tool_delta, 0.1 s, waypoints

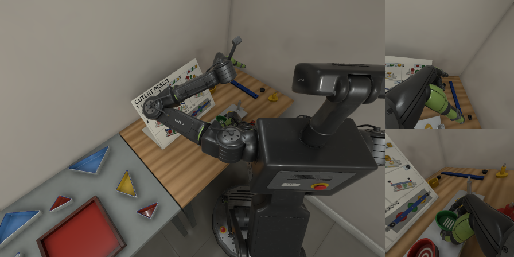R 109 839 643, -64 68 36, 49 0 87, 31, tips 14 15 124, 15 77 125, 6 45 63, -10 43 56, -22 42 51. L 141 531 733, 63 53 56, 69 -4 -73, 71, tips 15 12 123, 16 -105 124, 6 -43 79, -10 -39 71, -22 -39 65. Base. Camera 886, -5 81 58, 100 6 0

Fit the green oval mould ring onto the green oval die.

R499499500501500500485t501513498i501488499m500500500r500500500l500500500 L500500500500500500499t500500500i500501500m500500495r500499495l501500494 B500500500
